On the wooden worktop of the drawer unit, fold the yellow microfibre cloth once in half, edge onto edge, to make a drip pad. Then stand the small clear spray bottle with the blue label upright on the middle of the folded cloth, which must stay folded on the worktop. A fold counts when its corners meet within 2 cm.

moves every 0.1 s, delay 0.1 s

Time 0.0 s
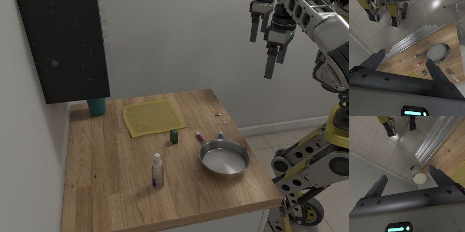C536 R581604524500600500447500415110e624565580 L576603451500600500447500415110e588563382

hold
L499500500
L496499501502499500500
L491497502505497500500
L484494503508494500500
L477493503511492500500e496516494
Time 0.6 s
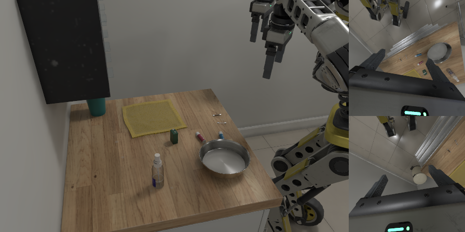C536 R581604524500600500447500415110e624565580 L574602452500600504449503414110e588565381

L470492503513491500500e494521493
L464492502515489500500e491526493
L458494500516487499500e488530495
L452497499516485498500e484535497
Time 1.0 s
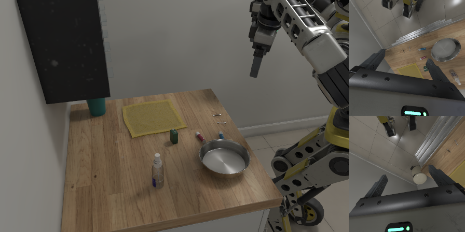C536 R581604524500600500447500415110e624565580 L562599453499597523462520410110e585574378

L446503499516484497500e481537501
L442509500516484495500e477539506
L440517502514484494500e475540511
Re500500500 L439526506511484492500e472539517
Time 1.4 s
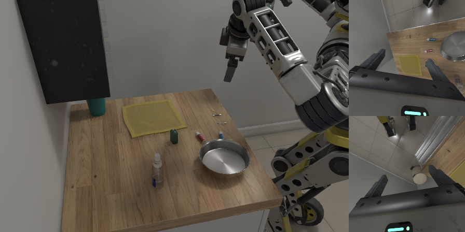C536 R581604524500600500447500415110e624565580 L539600452496589545484544412110e576590379

L440534512508485491500e469535524
L442539520505487491500e467529531
L447545527501488491500e468526536
L453547533496490492500e468520542
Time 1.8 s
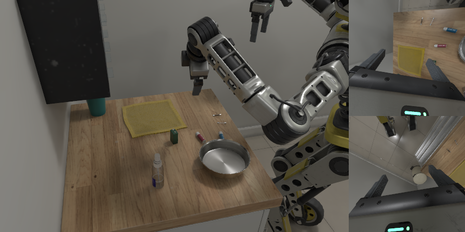C536 R581604524500600500447500415110e624565580 L513613457497583556510556417110e563606389

L459547538492492494500e470514546
L464543540489493497500e473508548
L469538540487494499500e476500549
L473532538484495502500e479494550
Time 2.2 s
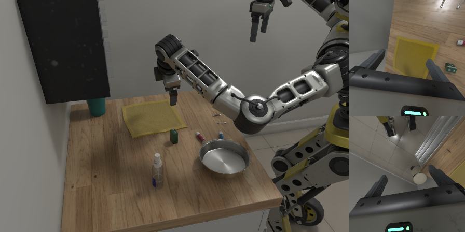C536 R581604524500600500447500415110e624565580 L495633472499588547525545415110e550612409

L476524534483496505500e483491549
L478515529482497507500e487487548
L479507524483497509500e491483543
L480500519484497510500e495483539
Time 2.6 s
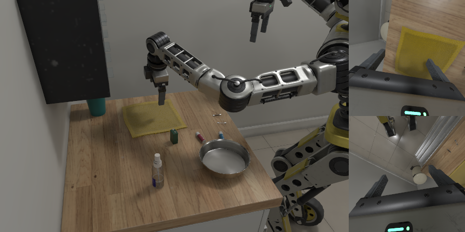C536 R581604524500600500447500415110e624565580 L484644487493597523529524407110e543608430

L482493515485498511500e498483534
L484489511486498511500e499484531
L486487508488498510500e501486526
L488488505491498509500e502490519
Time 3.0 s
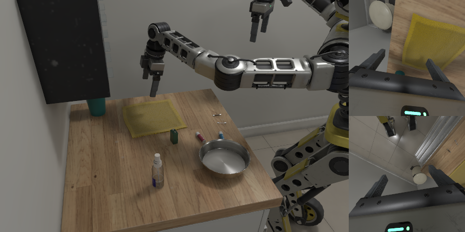C536 R581604524500600500447500415110e624565580 L477642494478598500530507405110e541601446

L491489504494499507500e502491512
L495493502496499504500
L498496501498499502500
hold
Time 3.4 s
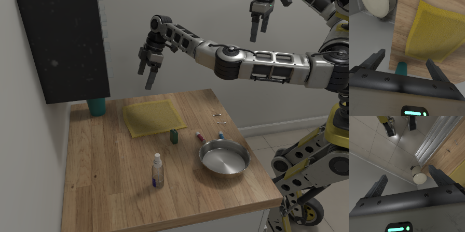C536 R581604524500600500447500415110e624565580 L473638496468594490532500405110e542597452

hold
L500508500500500500460
L500517500500501500460
L500527500500501500460
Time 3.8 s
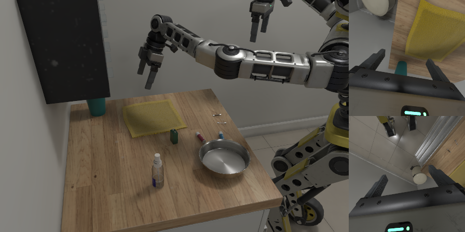C536 R581604524500600500447500415110e624565580 L473638496468594489532500405106e542597453

L500533500501500500460
L500533500501500500466
L500528500
L500521500
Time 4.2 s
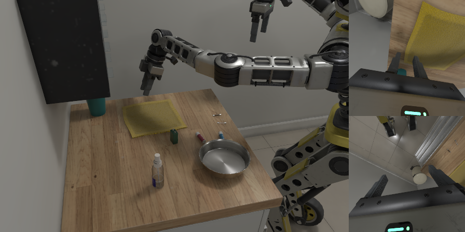C536 R581604524500600500447500415110e624565580 L473651496468594490531500405034e542604451

L500515500
L500509500
hold
hold
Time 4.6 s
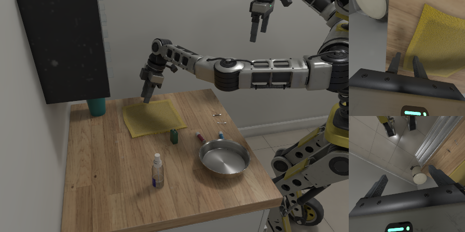C536 R581604524500600500447500415110e624565580 L473658496468594490531500405034e542607451

hold
L500501500
L501504499
L501505499
L501503499499501500500
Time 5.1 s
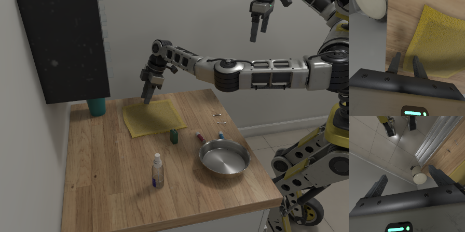C536 R581604524500600500447500415110e624565580 L473660496468594490531500405034e542607451

L501503500
L501504500
L500504499
L500503498
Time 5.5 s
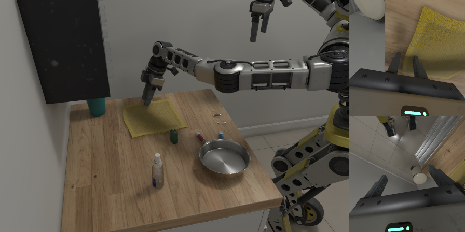C536 R581604524500600500447500415110e624565580 L473661495468594489530500405034e542608451

L501502497500500501492
L501501497
L501501497500500500490
L501501496
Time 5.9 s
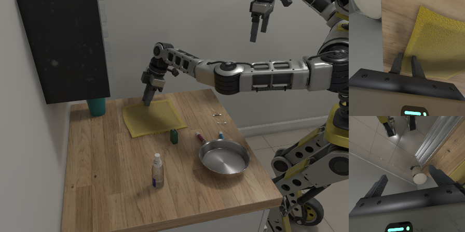C536 R581604524500600500447500415110e624565580 L473661494467594489530500405018e542608449

L501502496500500500492
L501503497
L501503497500500499495
L501503496
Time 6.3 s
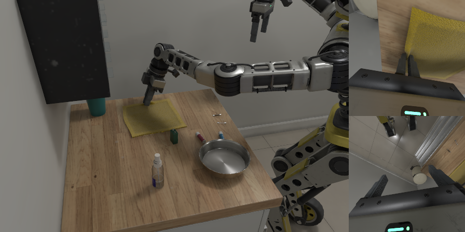C536 R581604524500600500447500415110e624565580 L474661493467594489530500405004e542609447

hold
L500503498
hold
hold
L501492495
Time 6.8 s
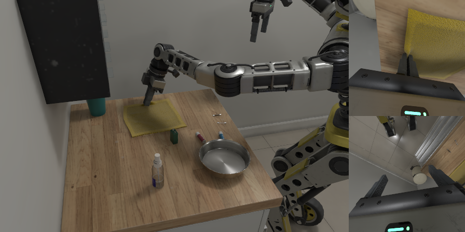C536 R581604524500600500447500415110e624565580 L474661492467594489530500405004e542609446

L503483490
L504473485
L506468481
L509469474
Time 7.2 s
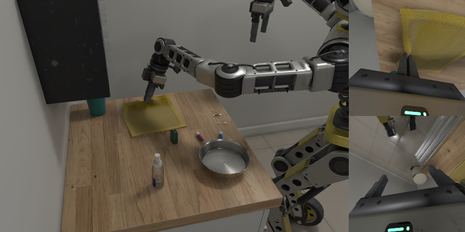C536 R581604524500600500447500415110e624565580 L476653487467594489530500405004e541606441

L510475468
L511484464
L512493463
L513505462
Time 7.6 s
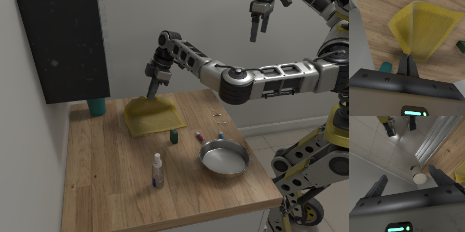C536 R581604524500600500447500415110e624565580 L480644473467594489530500405004e543602426

L512514464
L510518470
L508519477
L506520482
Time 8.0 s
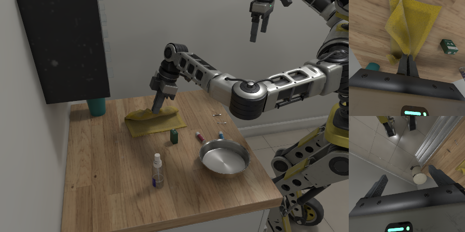C536 R581604524500600500447500415110e624565580 L485649459467594489530500405004e548604411

L504521486
L503519490
L503516493
L501509496
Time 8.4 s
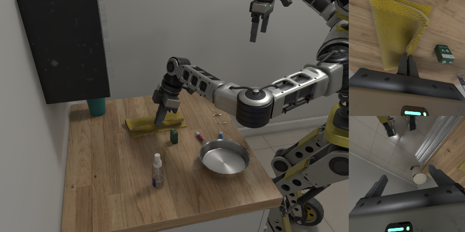C536 R581604524500600500447500415110e624565580 L487658454467594489531500405004e551606405

L500504498500500500522
L500500500
L500498500
hold
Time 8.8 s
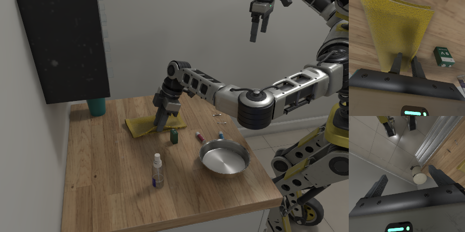C536 R581604524500600500447500415110e624565580 L487659453467594489531499405026e552606404

hold
hold
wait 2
L500491500
L500481500500500500503
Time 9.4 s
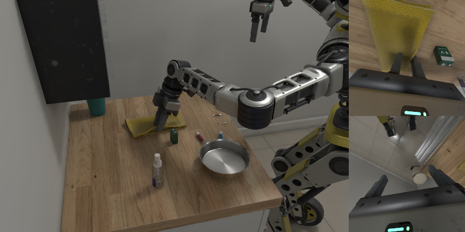C536 R581604524500600500447500415110e624565580 L487659453468594489531499405026e552606404

L500469499
L501462495500499501514
L504464480500497501500
L507472465499494502509
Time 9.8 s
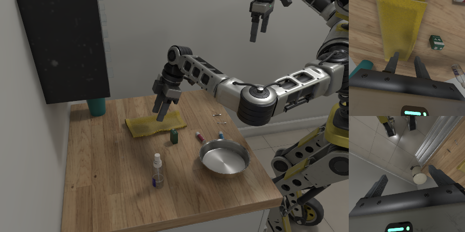C536 R581604524500600500447500415110e624565580 L487645451467594489532500405042e552603403

L509482455498491503500
L509489452498489504506
L509493450498488504500
L510494450497488504506
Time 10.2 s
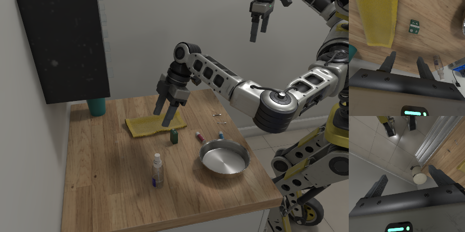C536 R581604524500600500447500415110e624565580 L491637432464592482544500410057e559600392

L510494450497488504500
L510494451498489504505
L509495453498489504500
L508495457498490503500
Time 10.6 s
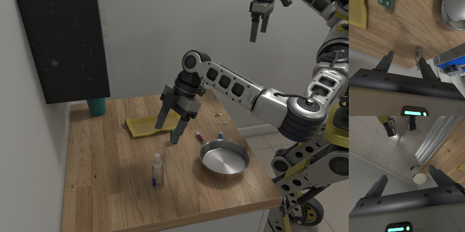C536 R581604524500600500447500415110e624565580 L496635410462588473559500419068e571598382

L506496468498493502500
L505497479499495502500
L503499490
L501500497500499500503
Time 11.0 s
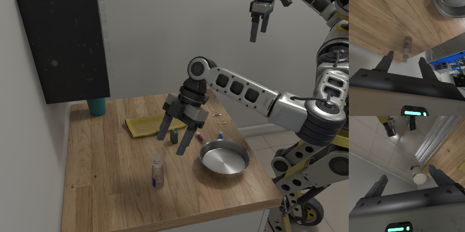C536 R581604524500600500447500415110e624565580 L498633398462587467567501426068e578596377

hold
L499500500
hold
hold
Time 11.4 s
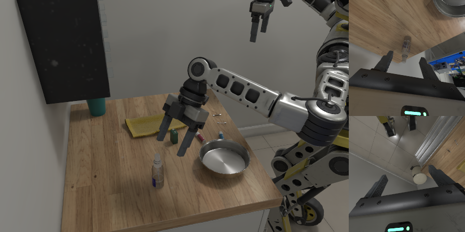C536 R581604524500600500447500415110e624565580 L498633397463587467567501426071e579596377

hold
L497508498499500500500
L492517494499501500493
L488527491
L486532489500500500494
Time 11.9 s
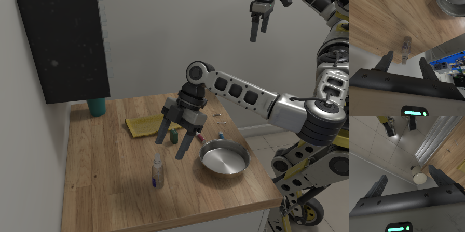C536 R581604524500600500447500415110e624565580 L496637396463586466567500426064e578596377

L487530489500500500500
L489524491500500500494
L492519492
L494514494
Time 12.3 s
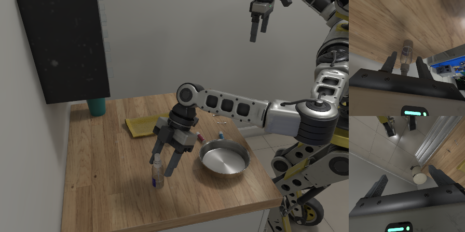C536 R581604524500600500447500415110e624565580 L491649392463587466567500426052e576597378

L497508497
hold
hold
L500500500500500500475
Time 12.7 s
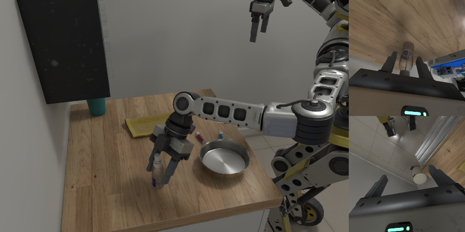C536 R581604524500600500447500415110e624565580 L489653390463586466567500426052e575598379

hold
hold
hold
L500498500500501500500
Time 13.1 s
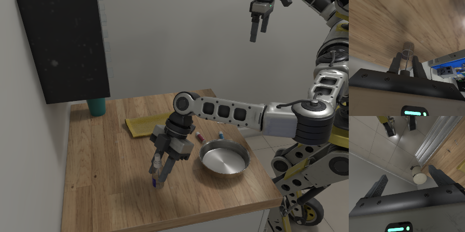C536 R581604524500600500447500415110e624565580 L489653390463586466567500426031e575598379

L500490502500502500495
L499479505500503500500
L499466511500504500500
L498459518500507500500
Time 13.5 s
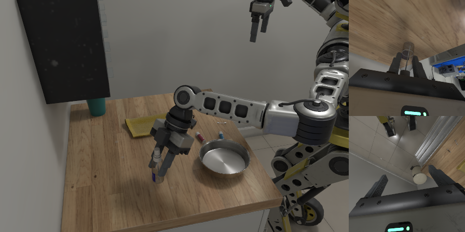C536 R581604524500600500447500415110e624565580 L489647391462586468564500423030e576597379

L497466529500511500500
L497478538500515500500
L496489548499518500500
L495495553500518500500
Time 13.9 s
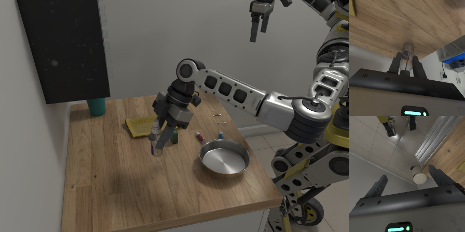C536 R581604524500600500447500415110e624565580 L488634405456586475549500413030e573597380

L495498555500518500500
Re500500500 L496499556500519500500e482501515
L496499556500519500500
L496498555501518500500
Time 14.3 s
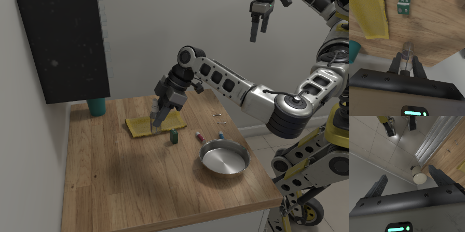C536 R581604524500600500447500415110e624565580 L486633429451586488523499403030e565599386

L496501553501518500500
L497504549500518500500
L498513544500516500500
L498521537500512500500
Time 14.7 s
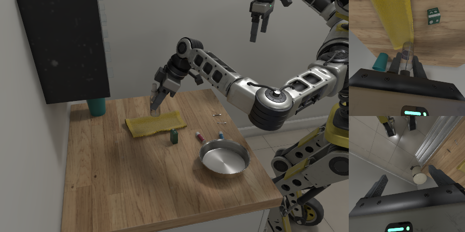C536 R581604524500600500447500415110e624565580 L484634452450587501496499400030e557600395

L498522525500508500500
L499519515501505500500
L500511506501503500500
hold
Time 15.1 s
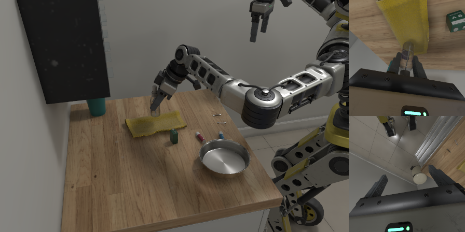C536 R581604524500600500447500415110e624565580 L484643462451587507485500401030e554603400

hold
L500499500
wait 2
L500507500
L500513500
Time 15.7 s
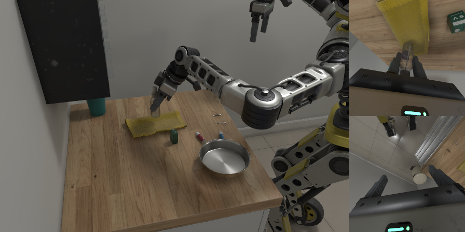C536 R581604524500600500447500415110e624565580 L484643462451587508485500401030e554603400

L500515499500499500500
L500513500
L501511500
L500508500
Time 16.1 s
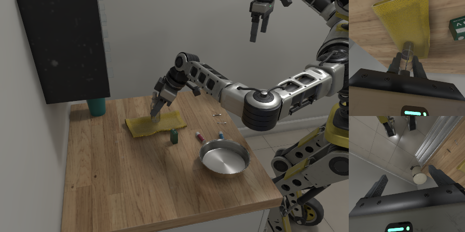C536 R581604524500600500447500415110e624565580 L484649462451587507485500401030e554604400

L500505500
hold
hold
hold
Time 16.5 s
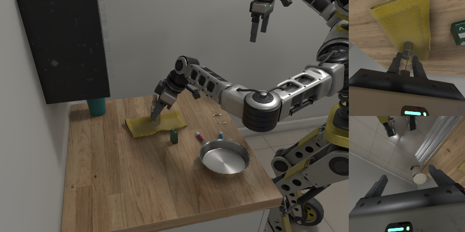C536 R581604524500600500447500415110e624565580 L484651462450587507485500401030e554605400

L500500500500500500522
hold
hold
hold
L503495499500500500506
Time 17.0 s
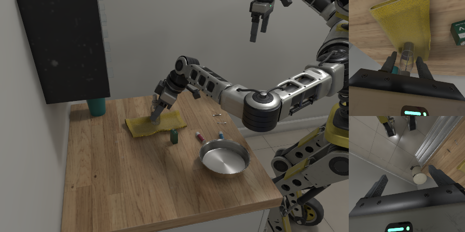C536 R581604524500600500447500415110e624565580 L484651462450587507485500401052e554605400

L507486499
L513474498500500500513
L519463497
L526459496500500500507
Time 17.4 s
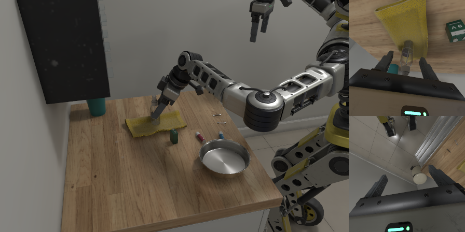C536 R581604524500600500447500415110e624565580 L487646461450587507485500401071e555603398

L532463495
L532472495
L526482496
L516491498
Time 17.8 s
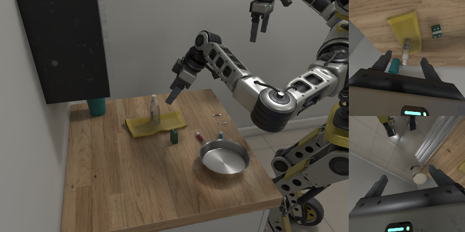C536 R581604524500600500447500415110e624565580 L500630459450586507485500401078e559599393

hold
L501500500
hold
hold
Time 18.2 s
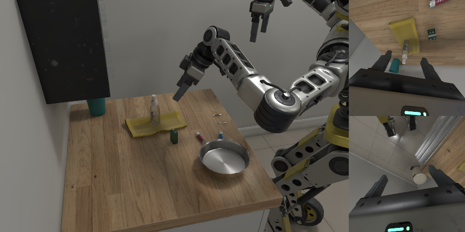C536 R581604524500600500447500415110e624565580 L504628459450586507485500401078e560599391

hold
hold
hold
hold
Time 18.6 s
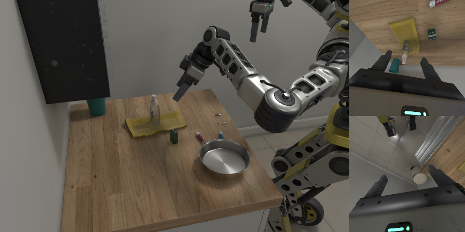C536 R581604524500600500447500415110e624565580 L504628459450587507485500401078e560599391

hold
hold
hold
hold
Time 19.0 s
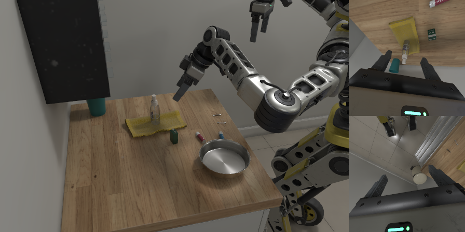C536 R581604524500600500447500415110e624565580 L504628459450587507485500401078e560599391

done
